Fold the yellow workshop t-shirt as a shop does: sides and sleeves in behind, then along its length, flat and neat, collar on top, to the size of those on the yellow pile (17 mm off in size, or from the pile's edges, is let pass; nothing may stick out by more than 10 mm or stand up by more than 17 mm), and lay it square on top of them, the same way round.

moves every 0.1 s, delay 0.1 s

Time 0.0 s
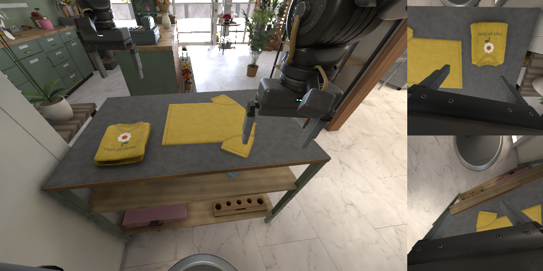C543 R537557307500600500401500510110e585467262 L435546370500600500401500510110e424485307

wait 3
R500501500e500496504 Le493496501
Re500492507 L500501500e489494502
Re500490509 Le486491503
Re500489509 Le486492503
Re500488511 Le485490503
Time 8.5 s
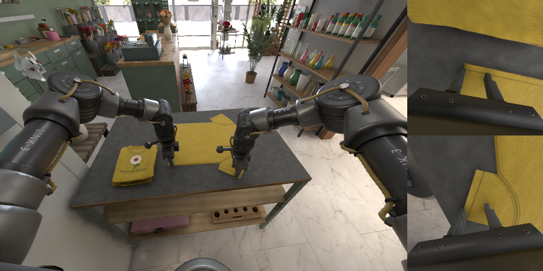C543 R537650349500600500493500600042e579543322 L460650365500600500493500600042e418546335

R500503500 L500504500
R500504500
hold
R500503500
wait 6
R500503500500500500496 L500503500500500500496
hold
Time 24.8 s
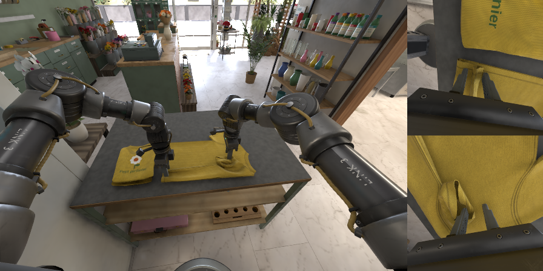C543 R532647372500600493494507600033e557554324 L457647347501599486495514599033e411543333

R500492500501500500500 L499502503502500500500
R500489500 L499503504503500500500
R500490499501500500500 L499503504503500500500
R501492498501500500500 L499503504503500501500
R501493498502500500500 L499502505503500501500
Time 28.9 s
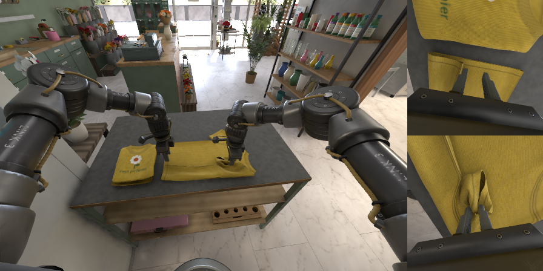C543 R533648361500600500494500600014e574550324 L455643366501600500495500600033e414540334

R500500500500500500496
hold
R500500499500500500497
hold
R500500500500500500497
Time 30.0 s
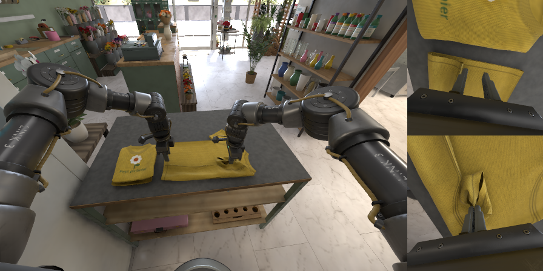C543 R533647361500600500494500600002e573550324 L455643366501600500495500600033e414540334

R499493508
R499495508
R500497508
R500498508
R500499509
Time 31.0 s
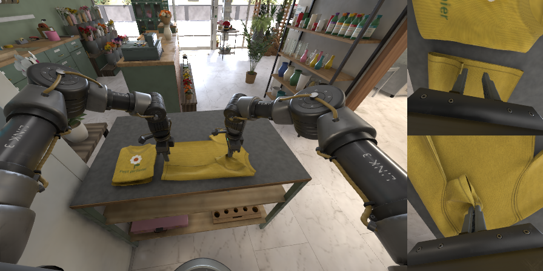C543 R533645370500600500495500600003e567549324 L455643366501600500495500600033e414540334

R500502512
R500501508
hold
hold
hold
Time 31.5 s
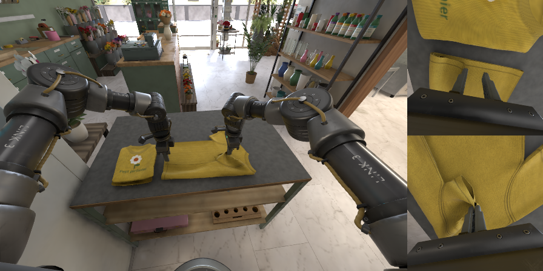C543 R533645374500600500495500600003e562551324 L456643366501600500495500600033e414540334

hold
R500501501501500500522
R500503501503500500500
R500503501504500500500
R500502501504500500500
R500501502504500500500
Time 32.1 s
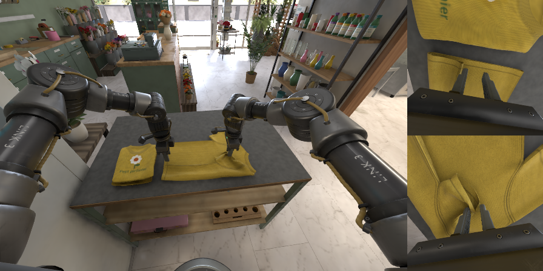C543 R533646374500600503495497600025e564551324 L456643366501600500495500600033e414540334

R499500503503500500500
R499500505503500500500
R500499507504500500500
R501499507504500501500
R500499507504500501500
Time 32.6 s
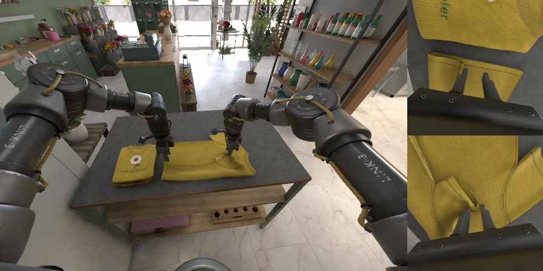C543 R532646376500600509494491599025e566551324 L456643366501600500495500600033e414540334

R500500507504500500500
R499500507504500500500
R500500508503500500500
R500500508503500500500
R500500509504500500500
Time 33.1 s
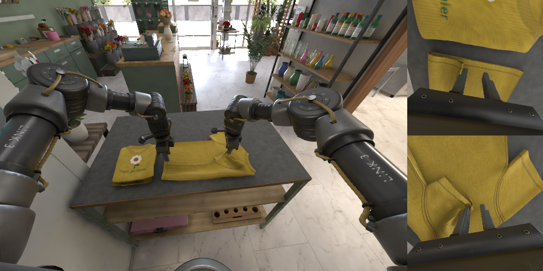C543 R533646380499599515495485599025e567551324 L456643366501600500495500600033e414540334

R500500509504500500500
R500500509503500500500
R500501508502500500500
R499501508
R499500508
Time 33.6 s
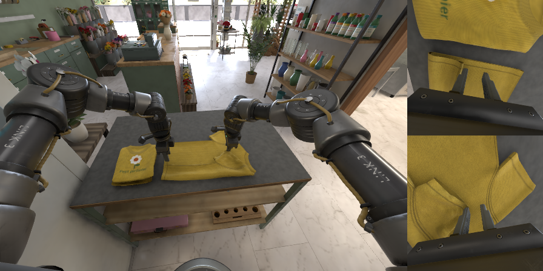C543 R532646384499598520495480598025e565552324 L455643366501600500495500600033e414540334

R499499507
R500499506
R500498505
R500495505
R500491504
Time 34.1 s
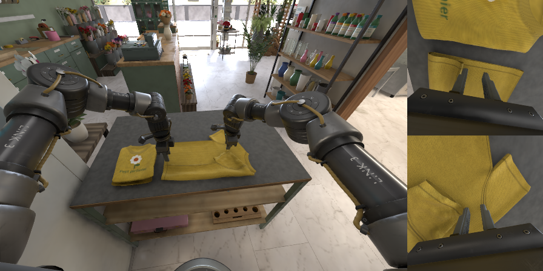C543 R532646387499598520495480598025e562553324 L456643366501600500495500600033e414540334

R500488504
R500485503
R500485502
R500489501
hold
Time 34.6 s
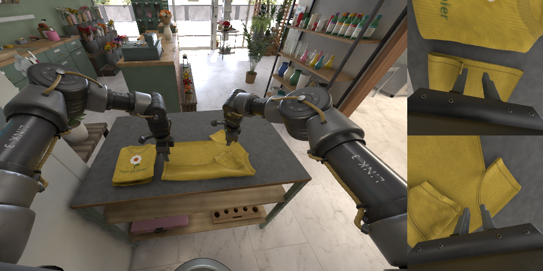C543 R532640389499598521495479598025e561550324 L456643366501600500495500600033e414540334

hold
hold
R501501481498500500496 L501499493500500500496
R502501463497500500500 L502499485
R504499453496500500500 L502498481
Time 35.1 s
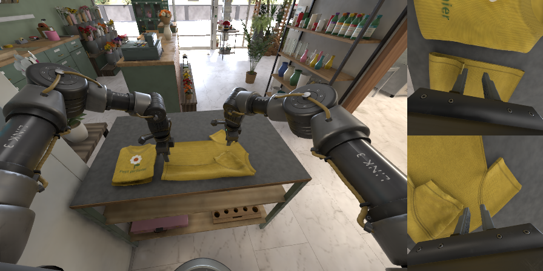C543 R532640385499598519495481598021e563549324 L456643364501600500495500600033e414540333

R504499453495500500496 L502498481500500500496
R503500456495500500500 L502499483
R502501459495500500496 L501500483500500500496
R503501463495500500500 L501500484
R503501465495500500497 L502499485500500500496
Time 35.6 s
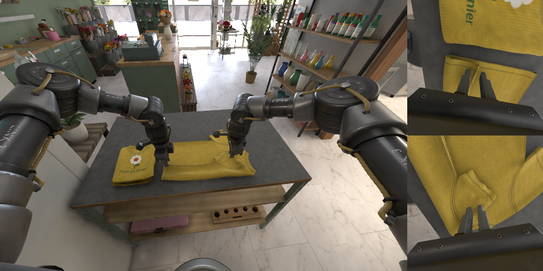C543 R534640364499599512494488599013e578544323 L456642355501600500495500600021e410540333

R503501467494500500500 L502499486
R502501471494500500497 L502499486500500500496
R501502476495500500500 L501500488
R501502479495500499497 L501500489500500500496
R501502483496500499500 L501500489
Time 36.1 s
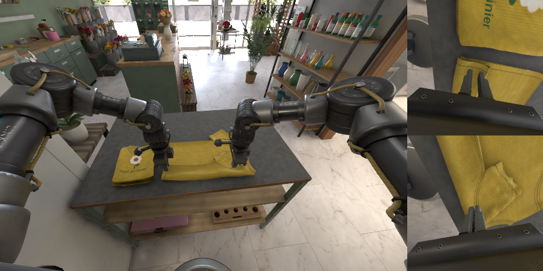C543 R535640350500600504494496600000e583543322 L457642349500600500495500600009e408539332

R501502487497500500500 L501500490500500500497
R501503491498500500500 L500501491
R501505493 L500502492499500500497e501498500
R500507494 L501504492
R500508495 L501506493
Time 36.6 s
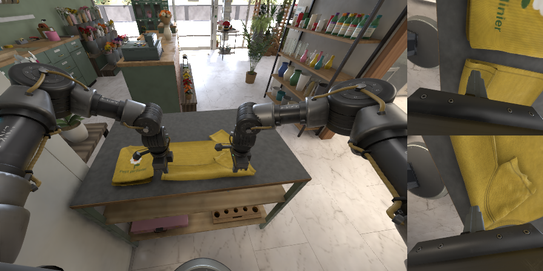C543 R535642344500600500494500600000e584544322 L457643344500600500495500600000e408539332

R500509495 L501508493
R500511496 L500509494
R500512497 L500510495
R500511499 L500510496
R500507499 L500506498
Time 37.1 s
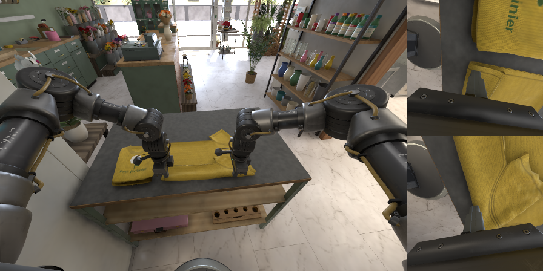C543 R535647342500600500494500600000e584548322 L458647341501600500494500600000e408542333

L500502499
hold
hold
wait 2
R500500500 L500500499
R500501499 L500501498
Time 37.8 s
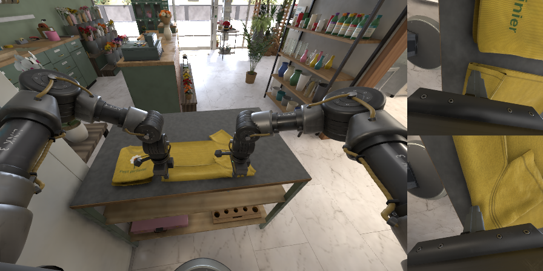C543 R535648342500600500494500600000e584549322 L458648341501600500495500600000e408543333

R500503499 L500503496
R500503499 L500503496
R500503499 L500503496
R500503498 L501503496
R501503498 L501503496
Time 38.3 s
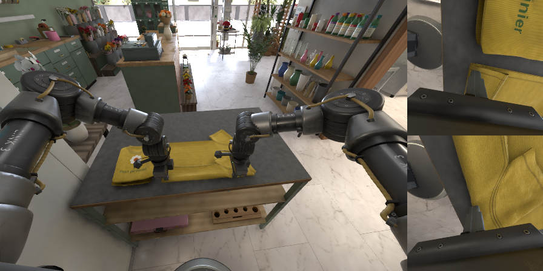C543 R535650342500600500494500600000e584550322 L458649339501600500495500600000e408544333

R501503499 L501503495
L500502495
L500502495
hold
hold
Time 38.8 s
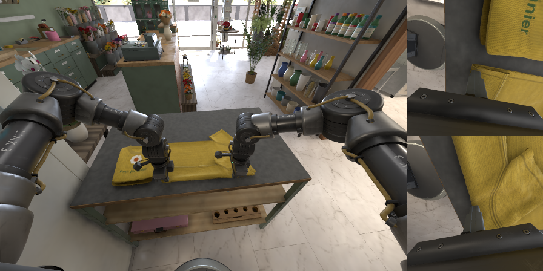C543 R535650342500600500494500600000e584550322 L458650338501600500494500600000e408545333

R500503499
L500503498
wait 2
R501499499499500500540 L500498499499500500540
R501494500 L500494499
R500488500 L499488500
R500483501 L499484501
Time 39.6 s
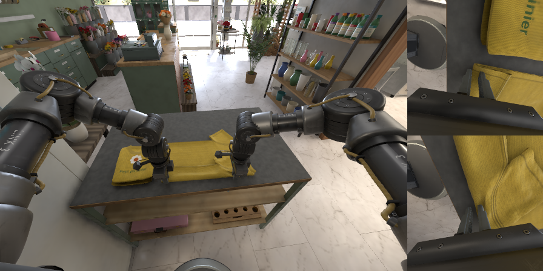C543 R535648342500600500494500600021e585550322 L458648338501600500494500600024e408544333

R500482501 L500482501
R500483501 L500482501500500501500
R500485501 L500485500
R500487501 L500487501
L500493500
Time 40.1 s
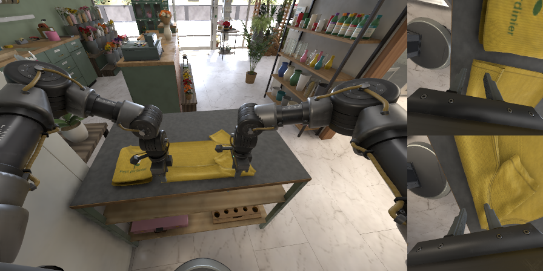C543 R535640342500600500494500600040e585544321 L458640338500600500494500600040e407538332

L500497500
R500500500
hold
hold
R503498504500500500496 L503498506500502500496
R507495509500499500500 L505495512500504500500
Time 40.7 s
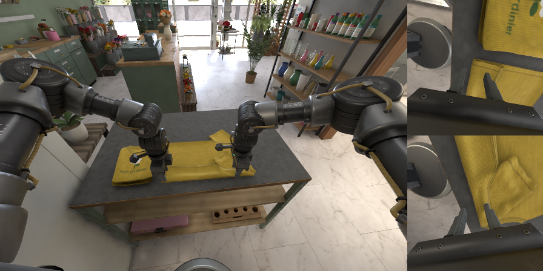C543 R535639342500600500494500600040e585543321 L458639338500600500495500600040e407537331

R511493514 L508493519500506500500
R513493516500498500497 L509493522500507500500
R514493518 L511493525500508500500e516494503
R515493519500498500500 L511493526500508500500e517493503
R516493521500498500500 L512493529500509500500e518493503
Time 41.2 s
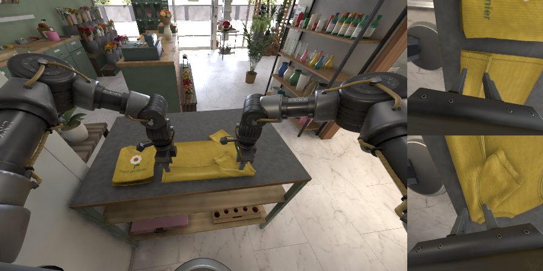C543 R541636350500600499492501600033e587541320 L462636348500600499506501600036e412535332

R517493522500498500500 L513493530500509500500
R518494523500498500500 L514494532501509500500
R519494523500498500500 L513494532501509500500
R519496523500498500500 L513496532500510500500
R518496523500498500500 L513497532500510500500
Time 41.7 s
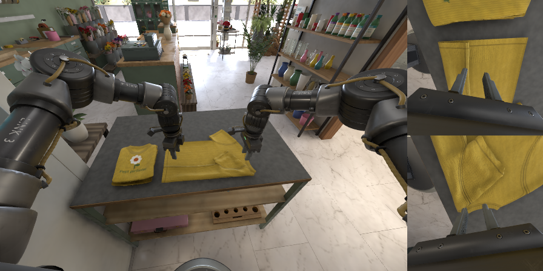C543 R550633360500600499488501599033e588539320 L468633363500600500521501598036e422533334

R516498522500498500500 L513498530501509500500
R516499521501498500500 L512498529501509500500
R514500518501498499500 L511499526500508500500e523509502
R514500516500498499500 L509500523500507500500e522511502
R511500515500498500500 L509501520500506500500
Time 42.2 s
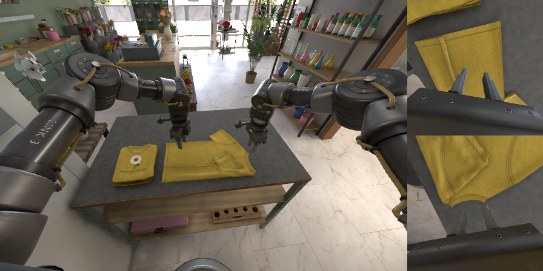C543 R557632371500600499485501599033e586539321 L474632377500600499536501593036e435536336

R509500513 L506501517501505500500
R505500507 L505500510501503500500
R503500502
L500500500
hold
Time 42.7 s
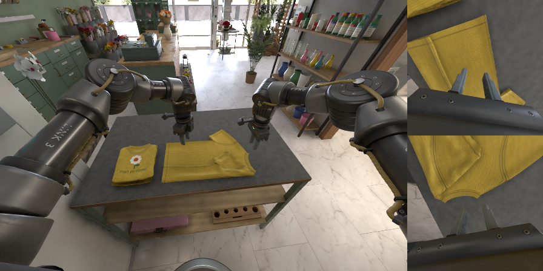C543 R560632375500600499484501599033e583540321 L477632383499600500541500591036e443539336

hold
hold
hold
B500500494
B500500485
B500500472
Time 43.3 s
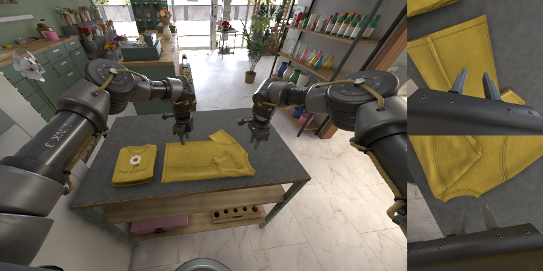C543 R561632375500600499484501599033e583540322 L477632383500600500541500591036e442539335

R502500500 L502499500 B500500462
R503500499 L503499500 B500500451
R502500499 B500500442
L502500499500501500500 B500500435
B500500428
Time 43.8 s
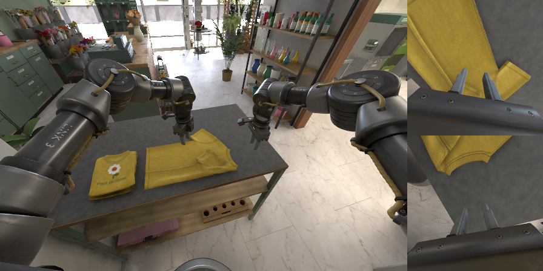C543 R561632374500600499484501599033e581540323 L477632383500600500541500591036e440539334

R501500499 B500500423
B500500418
B500500418
B500500416
B500500419
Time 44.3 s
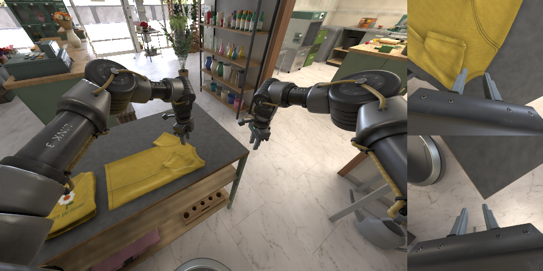C543 R561633374500600499484501599033e581540323 L477632383500600500542500591036e439539334

B500500419
B500500424
B500500430
B500500438
B500500447
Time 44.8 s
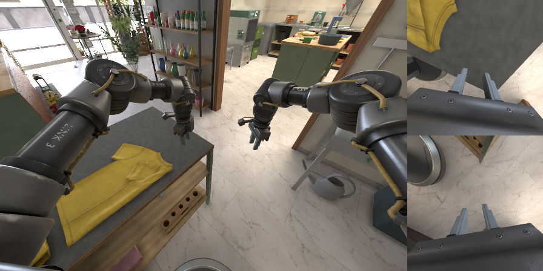C543 R561633374500600499484501599033e581540323 L477632383500600500542500591036e440539334

R498499500 B500500456
L498500500 B500500466
B500500478
R498500501 L498500500 B500500489
L497500500500499500500 B504500496
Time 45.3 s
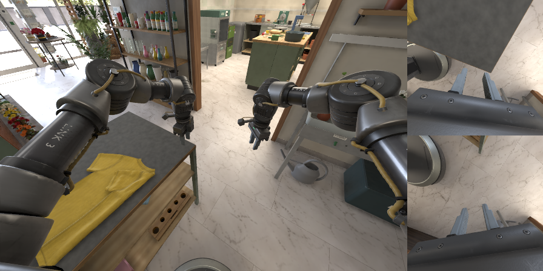C543 R561632374500600499484500599033e583540322 L477632383499600500542500591036e442539335

B513500500
B526500501
B538500501
B548500501
B556500501
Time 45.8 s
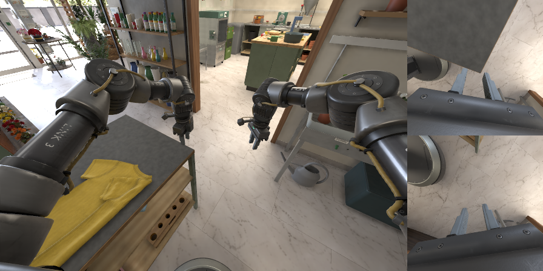C542 R561632375500600500484500599033e583540319 L476632383499600500541500591036e442539334

B561500501
L500500500 B563500500
B562500500
B559500500
B553500501
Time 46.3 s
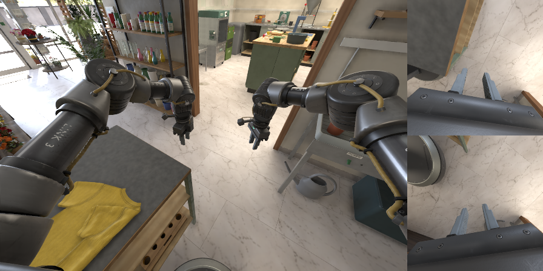C543 R561633375500600499484501599033e583540318 L477633383499600500541500591036e442539332

B545500500
B536500500
B523500500
B511500501
B502500504
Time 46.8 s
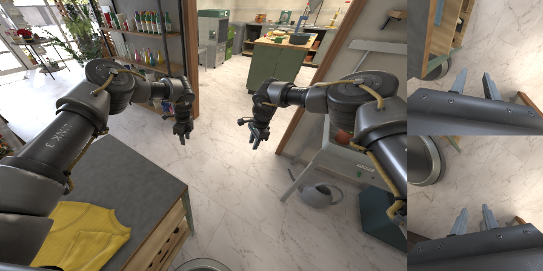C543 R561633374500600499484501599033e583540320 L476633382499600499541501591036e442539334

B499500510
B499500518
B500500527
R498501502 L498501502 B500500535
B500500543
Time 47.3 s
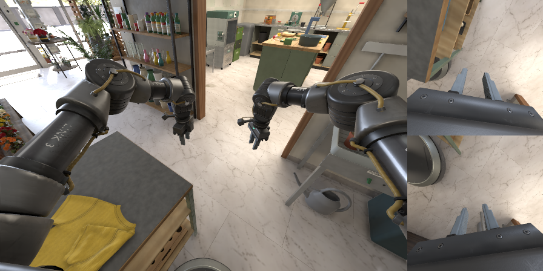C543 R560633375500600499484500599033e584540320 L476632383499600500541500591036e444539336

L498499499 B500500549
B500500557
R499500500 B500500563
L499500500 B500500569
R498500500 B500500573
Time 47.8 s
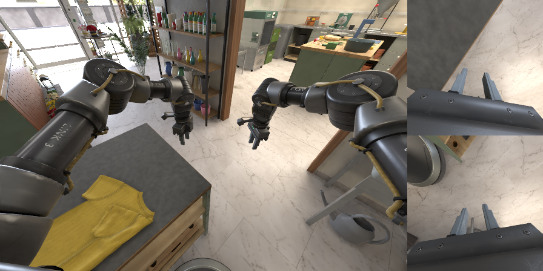C543 R560633375500600499484501599033e585540319 L476632383499600500541500591036e445539337

B500500577
B500500580
R500499500500499500500 B500500584
B500500586
L499500500 B500500589
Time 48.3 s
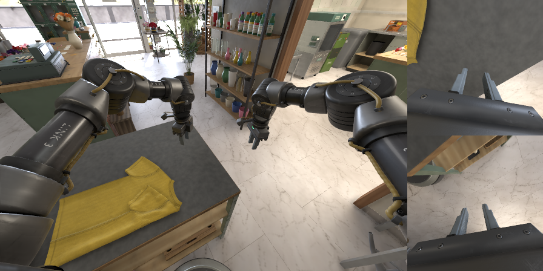C543 R560633375500600499483501599033e586541319 L476632383499600500541500591036e445539337

B500500589
R499499499 B500500587
B500500586
B500500586
B500500583
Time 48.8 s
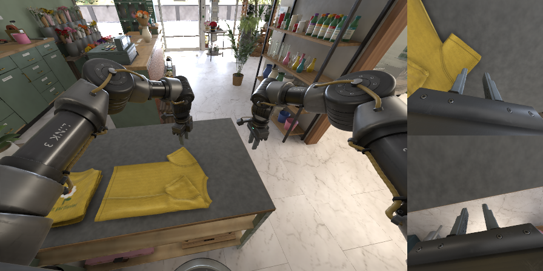C543 R560632375500600499483501599033e586541319 L476632383499600500541500591036e445539337

L500500499 B500500579
B500500576
B500500570
B500500564
L501499500 B500500558
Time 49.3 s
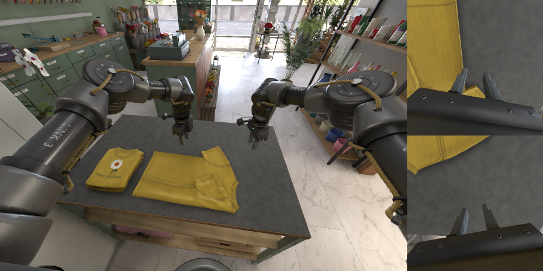C543 R560632375500600499483501599033e585541319 L476632383500600500541500591036e445539337

R501500500 B500500552
L501500500 B500500545
R501500499 L501500500 B500500538
B500500530
R502500499 B500500522
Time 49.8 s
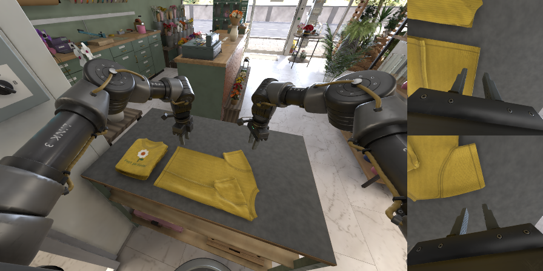C543 R560633375500600499483501599033e584541320 L476632383500600500541500591036e444539336

B500500513
R502500499500501500500 L502500500
hold
hold
hold
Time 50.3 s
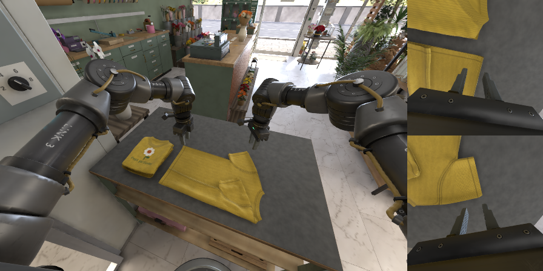C543 R560633375500600499484501599033e583540321 L477632383499600500541500591036e443539336

hold
hold
R500503500 L500503500
R499507500500501500500 L500507500
R499512500 L500512500e498513502
